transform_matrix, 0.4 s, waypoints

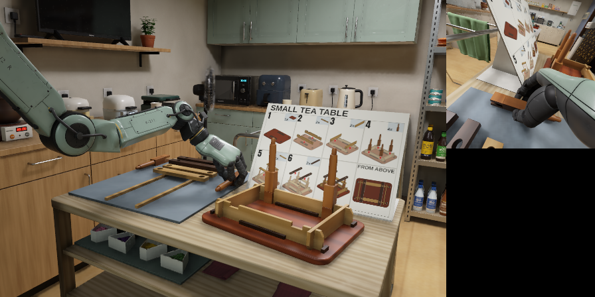R 727 -334 33, 40 -6 -91, -14 -99 0, 21, tips 19 36 148, 31 76 150, 8 77 150, -13 48 75. Base. Camera -320 -729 381, 90 37 -22, 38 -92 2
matrix: 0.904 -0.142 0.404 0.727 -0.128 -0.990 -0.062 -0.334 0.408 0.004 -0.913 0.033; gripper: 0.021; thumb: 0.019 0.036 0.148; index: 0.031 0.076 0.150; middle: 0.008 0.077 0.150; ring: -0.013 0.048 0.075
base: 0.000 0.000 0.000

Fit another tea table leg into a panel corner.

matrix: 0.904 -0.142 0.404 0.727 -0.128 -0.990 -0.062 -0.333 0.409 0.004 -0.913 0.065; gripper: 0.006; thumb: 0.021 0.050 0.144; index: 0.030 0.067 0.147; middle: 0.008 0.069 0.147; ring: -0.013 0.049 0.071
